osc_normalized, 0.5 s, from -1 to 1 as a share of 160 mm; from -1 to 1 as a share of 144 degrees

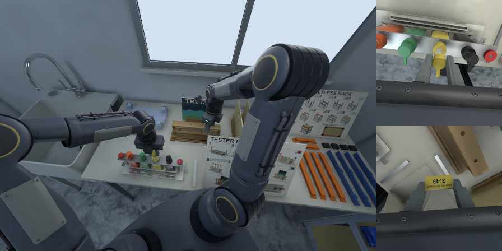R 400 -322 208, -1 0 -100, 49 -87 -1, 47. L 390 -19 187, -1 1 -100, -48 -88 0, 23. Base. Head -25 52. Camera 41 -32 798, 56 -26 -79, -42 -91 0

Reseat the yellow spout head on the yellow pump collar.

[0.000, 0.000, 0.000, 0.000, 0.000, 0.000, 0.25, -0.002, -0.002, -0.018, -0.004, -0.003, -0.008, 0.73, 0.000, 0.000, 0.000, 0.000, 0.000]
